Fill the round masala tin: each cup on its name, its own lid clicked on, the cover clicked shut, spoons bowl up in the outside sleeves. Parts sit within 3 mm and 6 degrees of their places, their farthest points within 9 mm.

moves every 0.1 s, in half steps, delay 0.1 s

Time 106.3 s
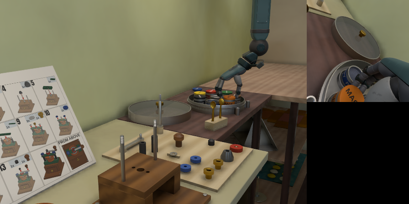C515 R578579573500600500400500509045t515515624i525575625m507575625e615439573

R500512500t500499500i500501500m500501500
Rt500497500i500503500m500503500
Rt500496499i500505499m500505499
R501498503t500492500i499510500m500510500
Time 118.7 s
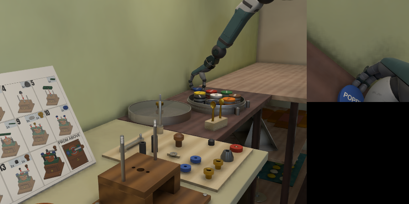C515 R558592672500600500423500563049t515514624i524578626m507578625e626471621

R500498500t501514498i499495499m500496499
R500486496t502524496i499492498m499492498
R499470488500498500500t502525495i499489498m499490497
R500452469500496500500t502524495i499486498m499488497
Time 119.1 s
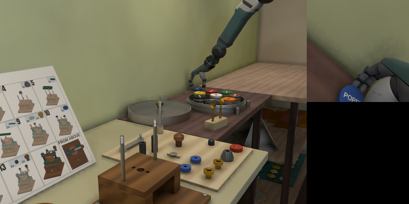C515 R558591672500600500423500563047t515516624i524577625m507577625e626470621

R500444445500492500500m500487497
R500450418500490500500
R500460400498486499500t502524495m500488497
R500472391498484499500
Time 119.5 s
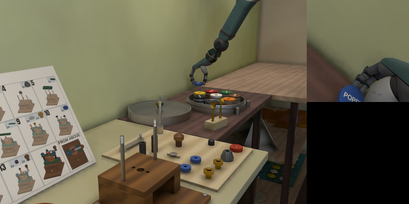C515 R559581661500600500420499560045t516516624i524576626m506576625e625456617

R499480388498482499500
R500486386498482499500
R500490386498482499500
R498492386500480500500
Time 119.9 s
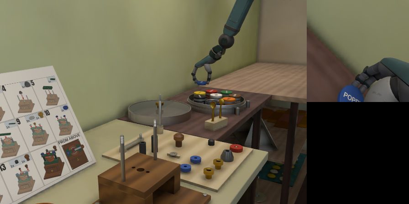C515 R559576642500600500414500551045t516516624i524576626m506576625e622446607

R499490384500480500500
R499490384498480499500
R499490384498480499500
R499492384498478499500
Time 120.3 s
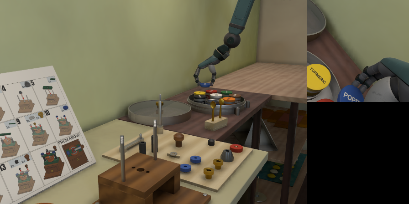C515 R560574616500600500407500537045t516516624i524576626m506576625e620440596

R499492384500476500500
R499496384500476500500
R499500384498476499500
R499506388498478499500
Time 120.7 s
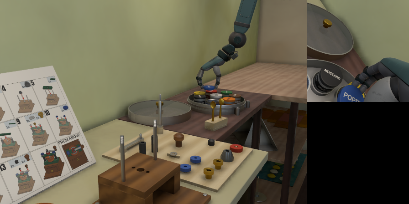C515 R561573593500600501402500521045t516516624i524576626m506576625e618437584

R499514402498480499500
R501522429500486500500
R501526458500492500500
R498518481
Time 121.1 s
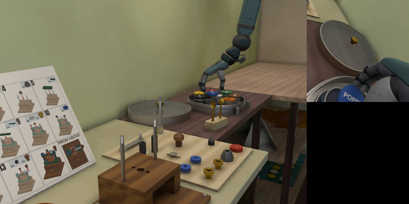C515 R561575574500600501400500508045t516516624i524576626m506576625e615438573

R499506493
R499500497499500502500
R501498498
hold
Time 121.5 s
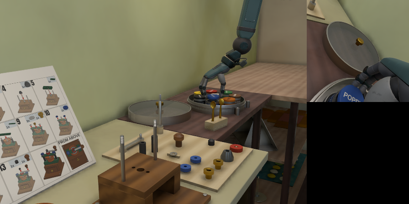C515 R561577571500600500400500506045t516516624i524576626m506576625e614440572

R500502500t502529493i498485497m500486496
R500508500t503540487i497479495m500481494
R499514502t504541486i497478494
R499518502t504542486i497477494m499479493
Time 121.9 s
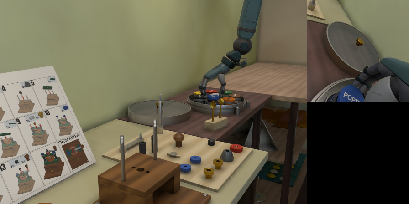C515 R561578571500600500400500506045t516516624i524576626m506576625e614441572

R500516500
R500516500
R500520500
R500522500
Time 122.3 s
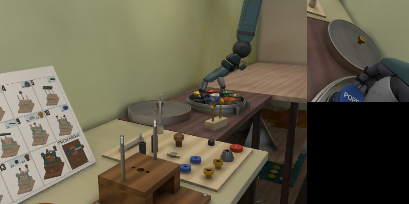C515 R561581571500600500400500506044t515516624i524576625m506575625e613443572

R500522500
R500522500
R502520501
R502510501
R502498501
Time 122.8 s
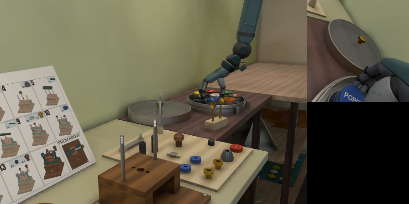C515 R561582571499600500400499506045t515516624i524575625m505575624e612444572

R502492501
R502486501
R500488500500500500500
hold
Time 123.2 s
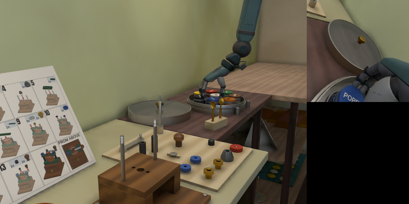C515 R561580571500600500400500506044t515516624i524575625m505575625e613442572

R500498500
R500498500
hold
hold
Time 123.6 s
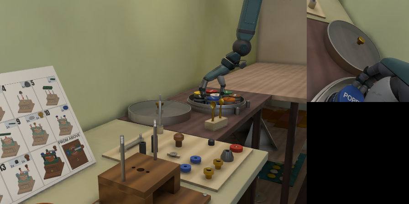C515 R561579571500600500400500506044t515516624i524575625m505575625e613442572

hold
R500508500t501523495i499489498m500490497
R500514500t500499500i500499500m500499500
Rt500498500i500502500m500502500
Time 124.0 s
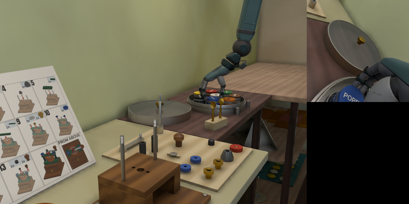C515 R561580571500600500400500506045t515515624i524575625m505575625e613442572

R500504500t500496500i500504500m500504500
Rt500492499i500510500m500510500
R500498500i500510500m501510500
R497486501t500497500i500505500m501505500
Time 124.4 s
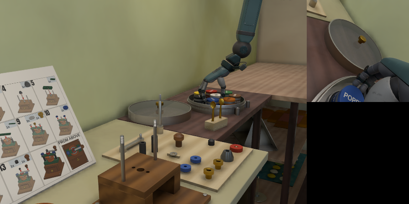C515 R561581571500600500400500506058t515509624i524582625m505582625e613443572

R489474499
R465468494500498500500t500502500i500498500
R435470486500496500500t500502500
R410476483500496500500
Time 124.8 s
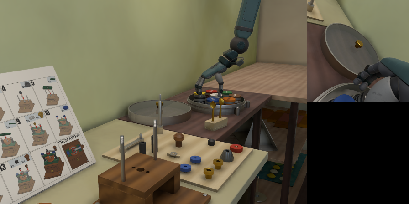C515 R556576570500600500400500505062t515508624i524585625m506585625e614441571

R394482480500494500500
R388488479
R386490478500496500500
R386494478499496502500
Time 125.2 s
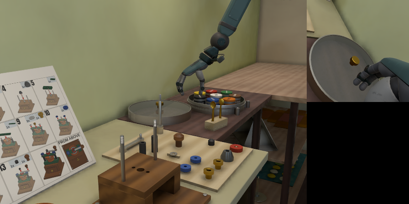C515 R534573566501600500400501502061t515509624i524584625m506585625e612445569

R388496479501496503500
R392502479501496503500
R402508481499496502500
R429516485
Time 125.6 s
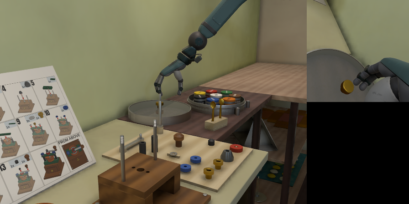C515 R512572561501600500400501499061t515509624i524584625m506585625e608460566

R457520492
R481516497
hold
hold
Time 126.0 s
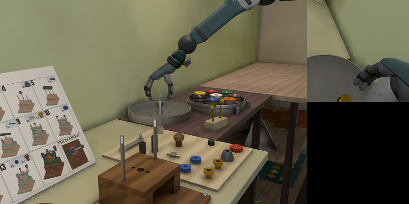C515 R504576559500600500400500498061t515509624i524584625m506585625e607475565

hold
R500510500t500506500i500494500m500494500
R500520500t500504500i500498500m500498500
R501530498t501518498i499492499m500492499
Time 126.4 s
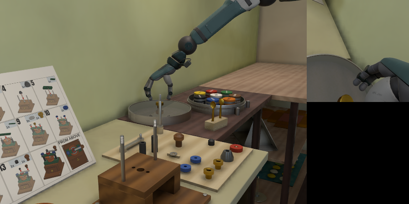C515 R504577559500600500400500498056t515511624i524582625m506582625e607475565

R500530500t500504500i500495500m500495500
R502526501t500503500i500495500
R500518500t499499501i501496501m500496501
R500510500t500507500i500497500m500497500
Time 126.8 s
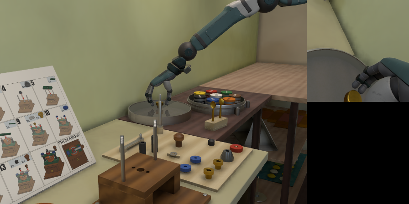C515 R504582559500600500400500498043t516519624i524576625m506577625e607482565

R500504500t502523495i499489498m500490497
Rt500505499i500496499m500497499
Rt499495501i500501500m500501501
Rt499490502i500504501
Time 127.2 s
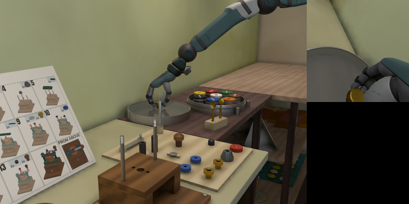C515 R504584559500600500400500498028t516528623i524570625m506571624e607483565

Rt499494501i500502500m500497501
R497502501t500499500i500501500
R496502500m500495500
R496502500i500501500m500495500
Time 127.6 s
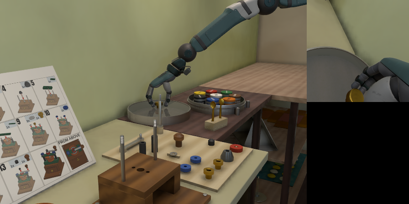C515 R504584559500600500400500498036t515521624i524573625m506569625e607484565

Rm500495500
Rm500495500
Rt500503499i500499500m500499499
Rt501510498i500496499m500496498
Rt501516497i499493499m500494497
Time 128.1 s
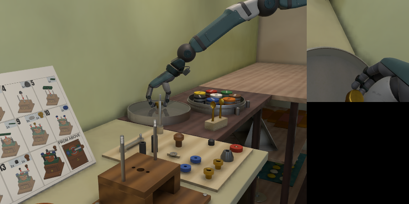C515 R503584559500600500400500498032t515523624i524573625m506566625e607485565

Rt501513497
R500496500t501509499i500497500
R500486500i500498500m499492498
R502472501
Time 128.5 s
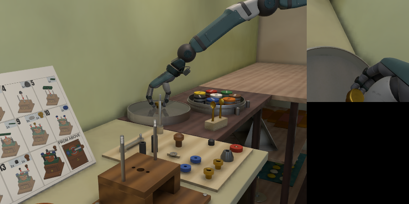C515 R503584559500600500400500498026t515527624i523568624m507566625e607485565

R507450504t500511498i500497500m499490497
R518434509t500513496i500497499
R532424516500502500500t500515496i500496499
R549428524500504500500m500491496
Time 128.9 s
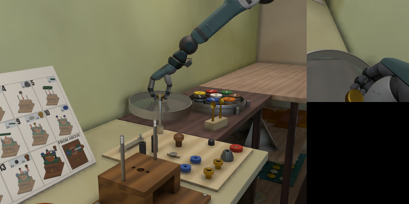C515 R506574560500600500400500498025t516527624i523568625m506565626e607473565

R569438532500506500500t499516496i499494499m500488496
R585452539501506498500
R594468544501508498500
R600482546501508498500
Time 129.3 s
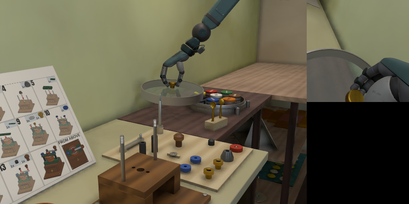C515 R520563567499600500400499502024t516526624i523567625m506565626e610450568

R602494547499510497500
R603498548499510497500
R603502548501510498500
R602504547501510498500
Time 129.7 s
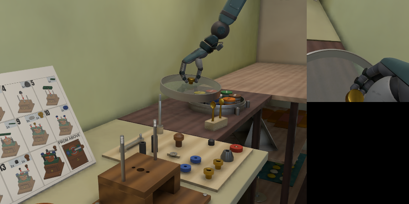C515 R541562577500600500400500509023t515527624i523566625m506563626e616436573

R602508547501512498500
R595512547500512500500
R584520539500512500500
R566524532501510498500
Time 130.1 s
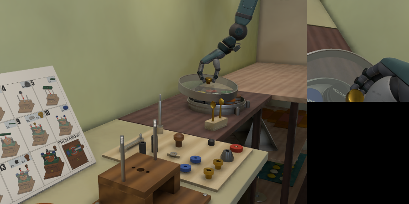C515 R560564586499600500402499517023t515527624i523566625m506563626e621430579

R543526521499506497500
R522522513
R510512507
R505504503500500500500
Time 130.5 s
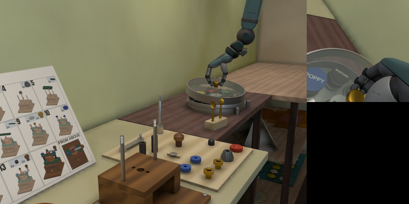C515 R568569590500600500402500521023t515527624i523566625m506563626e620431582

hold
hold
R500496500495504496500
R500496500492510494500
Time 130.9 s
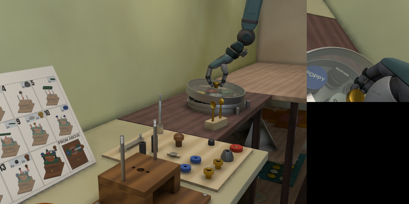C515 R568570590500600500402500522022t515528624i523566625m506563626e620432583

R501496503488516492500
R501496503487518491500
R502496501487518491500t502516495m500492497
R502498501490514493500
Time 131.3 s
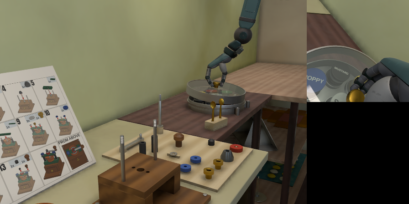C515 R569570590506599491406508532022t514528624i523566625m506562625e620431583

R499498502493510496500
R499498502498504499500
hold
R500496500
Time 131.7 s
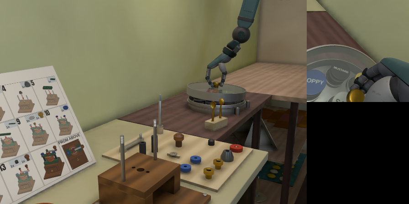C515 R569570590507599487408512537021t515528624i523566625m506563625e620431583

hold
R500500500502496496500
R500504500503492490500
R500508500503492490500
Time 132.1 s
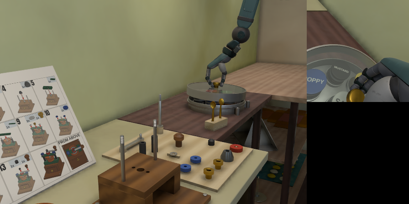C515 R569570590509599488407513535021t515528624i523566625m506563625e620431583

R500512500501494494500
R501516498
R500518500
R500516500
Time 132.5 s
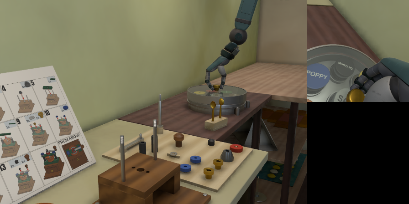C515 R569573590514598489407517532021t515528624i523566625m506563625e619434583

R500512500502498501500
R503510499505494507500
R503510499511488514500
R504512497514486518500
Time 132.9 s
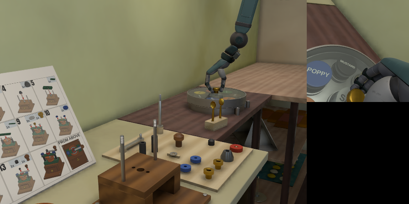C515 R569576590511599491405513530021t516528624i523566625m506562625e618436584

R504518497514486518500
R503522499510490512500
R503526499505494504500t499514496m500496499
R500524500502498501500t500515496i500496499m500494498
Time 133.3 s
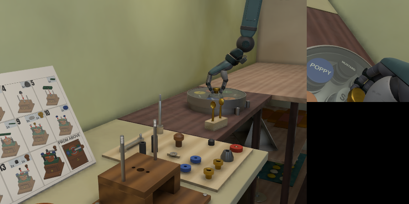C515 R569577590501600499402501522018t517529623i523565624m506560624e616439583

R500522500
R500512500
R500502500
R500494500
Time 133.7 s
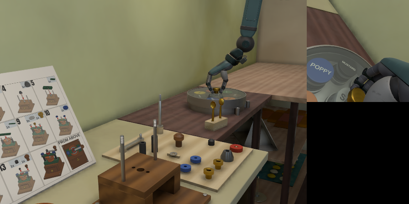C515 R569577590501600499402501522019t517529623i523565624m506560624e616439583

R500490500
R500488500
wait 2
R500496500t500507498i500497499m500496498
R501498498t499500500i500499500m500499500
